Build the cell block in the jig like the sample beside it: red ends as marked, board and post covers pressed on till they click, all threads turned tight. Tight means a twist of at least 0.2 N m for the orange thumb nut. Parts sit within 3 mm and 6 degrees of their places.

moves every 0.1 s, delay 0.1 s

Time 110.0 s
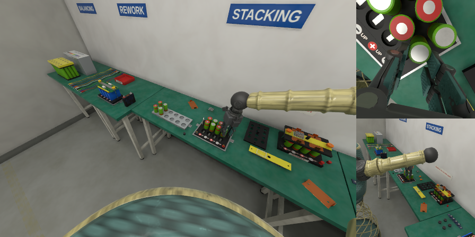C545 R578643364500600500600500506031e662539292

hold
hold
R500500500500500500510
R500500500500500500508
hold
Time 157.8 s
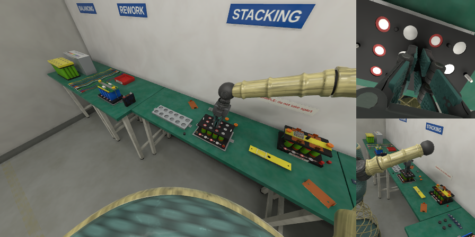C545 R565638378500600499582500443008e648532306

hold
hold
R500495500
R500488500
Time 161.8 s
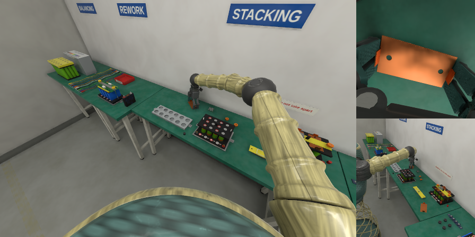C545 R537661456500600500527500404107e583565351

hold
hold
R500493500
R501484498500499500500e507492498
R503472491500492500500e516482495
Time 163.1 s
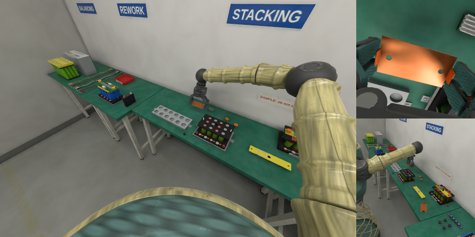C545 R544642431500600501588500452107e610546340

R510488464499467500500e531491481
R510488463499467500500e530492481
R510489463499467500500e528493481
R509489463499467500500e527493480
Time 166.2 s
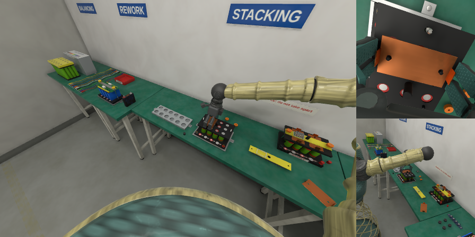C545 R557642383499600500556501583112e647545313

R499495500
R499489500
R499480500e502494496
R500472500e502491494
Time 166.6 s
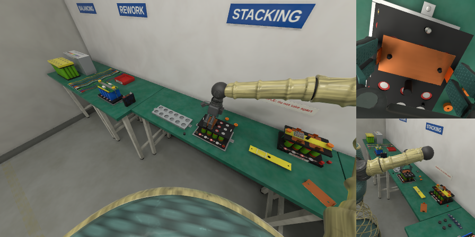C545 R557640383499600500556501583112e647543313

R500473500e502490494
R499480500
R499489499
R500496500
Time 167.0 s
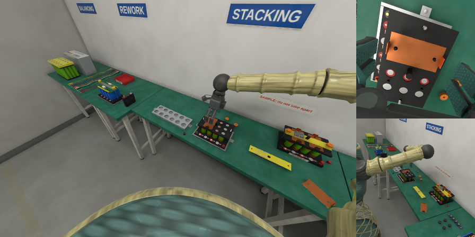C545 R557629384499600500556501583112e648540311

hold
hold
hold
B500500495
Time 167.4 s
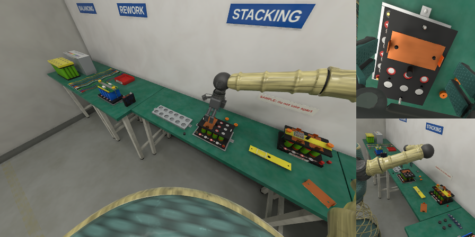C545 R557628383499600500556501583112e648539310

B500500482
R501500499 B500500464
B500500450
R502499499 B500500442
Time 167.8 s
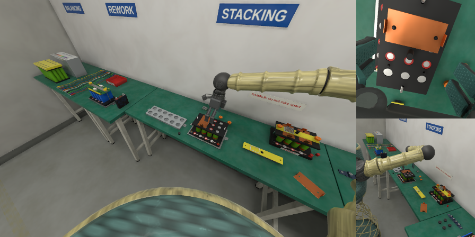C545 R557628383499600500556501583112e646539313

B500500442
B500500450
B500500464
R498500500 B500500482
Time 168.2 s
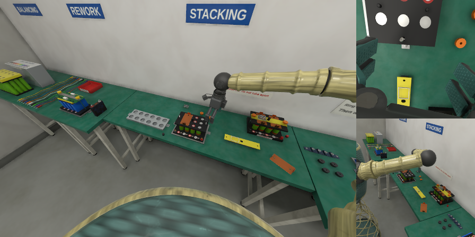C545 R558628383498600500556501583112e646539312

hold
R497500501
hold
hold
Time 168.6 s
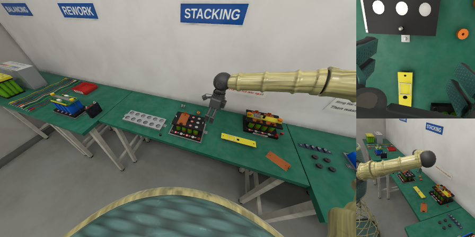C545 R557628383499600500556501583112e648539310

hold
hold
R506501496500497500500
R515503490500494500500
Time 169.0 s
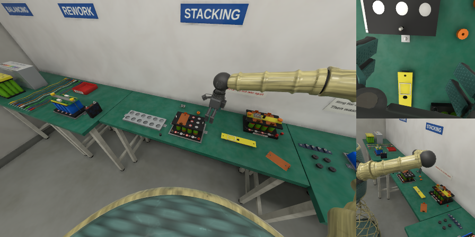C545 R557628383499600500556501583112e647539310

R528506482500489500500e524509477
R538509475500485500500e531512468
R543510472500483500500e534511461
R544510472500482500500e533513459
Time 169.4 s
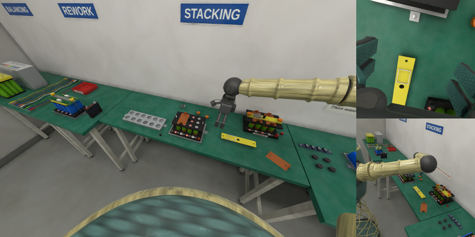C545 R571631374499600500540501592112e657542300

R544510471500482499500e532516457
R545511471500482499500
R545510471499482499500
R544510471499482499500e525518453
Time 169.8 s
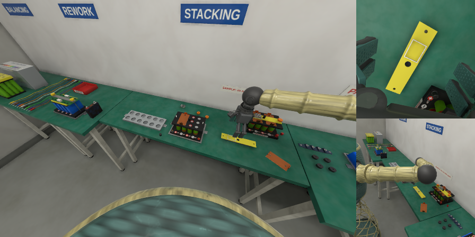C545 R590636362499600501512500599112e671549281

R544510471500482499500
R545511471500482500500
R545510471499482499500
R544510471499482499500
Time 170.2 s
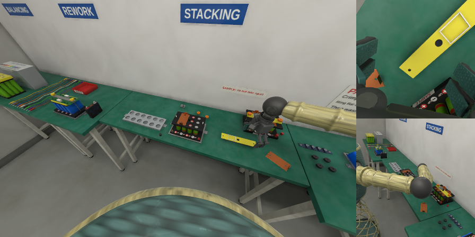C545 R610641349499600500484499599112e681556258

R544510471500482499500
R544510471500483499500
R545510471499482499500
R543510472499482499500
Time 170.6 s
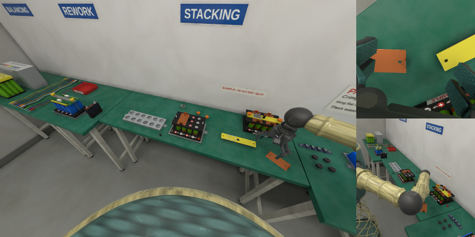C545 R627645337499600501461499592112e687565235

R539511475500485499500
R531512479500488499500
R519512488499492499500
R507511496
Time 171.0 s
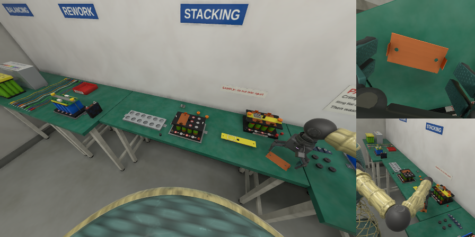C545 R645651325499600500439499580112e687576215

R501507500
R500502499
hold
R499499500
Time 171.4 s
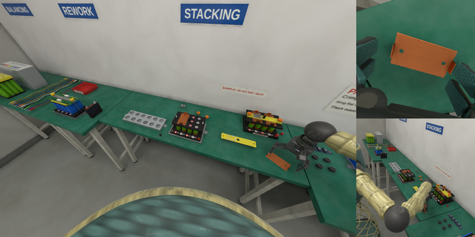C545 R647653324500600500438500579112e687577213

hold
R497501502
R495503503
R494504505
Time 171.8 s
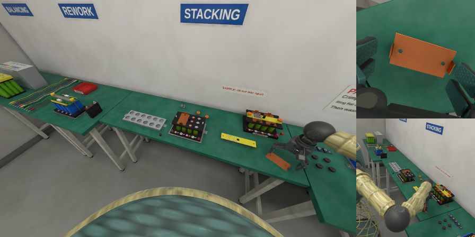C545 R646654325500600500438500579112e687576214

R494505505
R496509503501501500500
R497513501
R498512500
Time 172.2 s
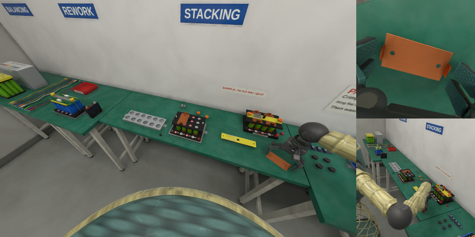C545 R644657326500600500439500579112e687575217

R499509500
R500505500
hold
hold
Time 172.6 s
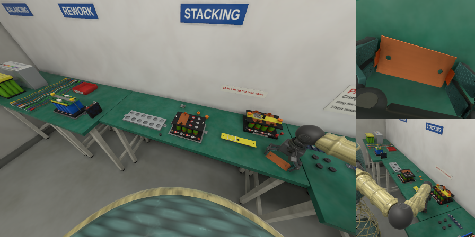C545 R644661326500600500439500579112e687575218

R499499500500500500488
hold
hold
hold
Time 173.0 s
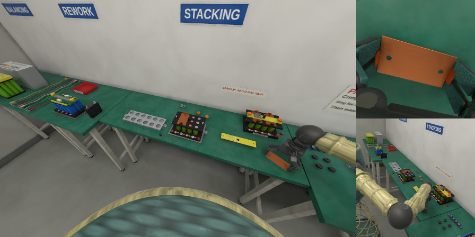C545 R644661326500600500439500579107e687575218

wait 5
R500500500
hold
hold
R497492501
R492484503500502500500
R478481511500505500500e501493518
R464483518500509500500
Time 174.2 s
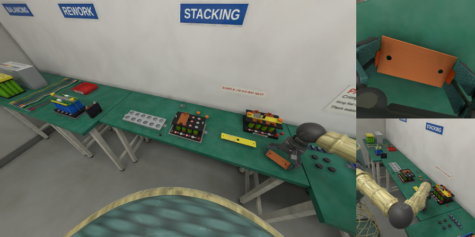C545 R642658327500600500440500580107e687574219

R455487523499511500500
R452487525500512500500
R451487525500512500500
R451488524501512500500e490480551
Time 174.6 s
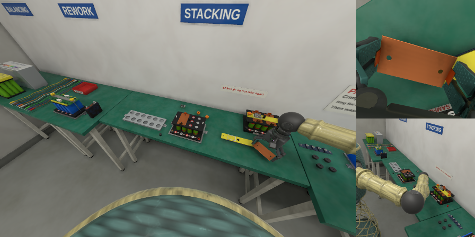C545 R622651338501600500456501590107e686566238

R451488525501512501500e486482552
R451488525500512501500e483481553
R451488525500513501500e481481551
R451488525501513501500e478483550
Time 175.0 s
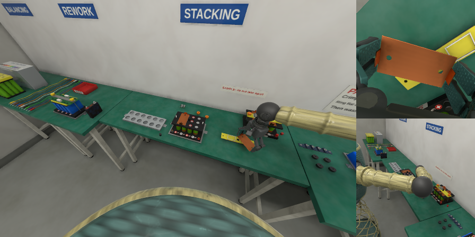C545 R604646348500600500471501596107e680557262

R451488524501512500500e476484549
R451488525500512500500e473485549
R451488525500512501500e470485547
R451488525501512501500e469486544
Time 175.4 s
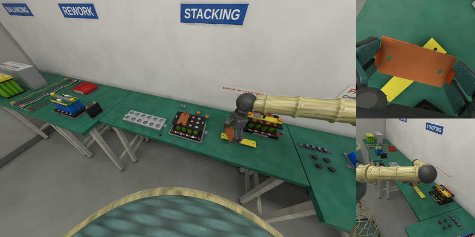C545 R582641359501600499490501600107e669549285

R452488524501512500500e468488542
R452488524500512500500e465489541
R452488524500512501500e464489538
R452488524501512501500e462489536
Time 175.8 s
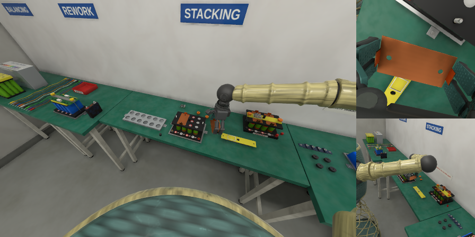C545 R559636371500600499512501599107e655543304

R452488524501512500500e460490535
R453491523501512500500e461493532
R461501520501510501500e467499527
R472512514500507501500e475505521
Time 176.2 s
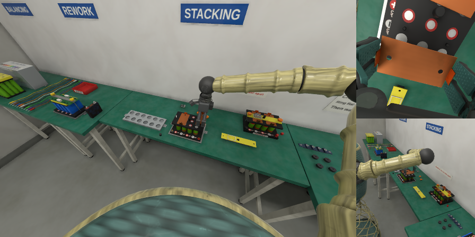C545 R540632381501600500528500596107e637539320

R486516508e486508513
R495514503501501500500e495507506
R500507500
hold
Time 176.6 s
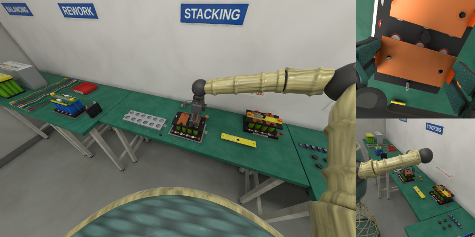C545 R532638385500600500534500594107e630542327

hold
hold
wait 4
R499504501499500501500
R498507502499500502500
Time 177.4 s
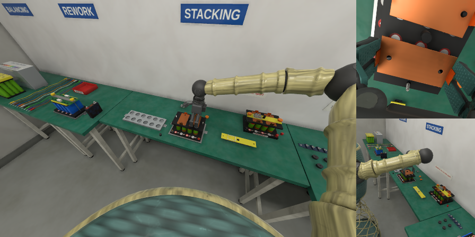C545 R533638385500600500534500594107e630542327

R498509502
R499508500
R500505499
hold
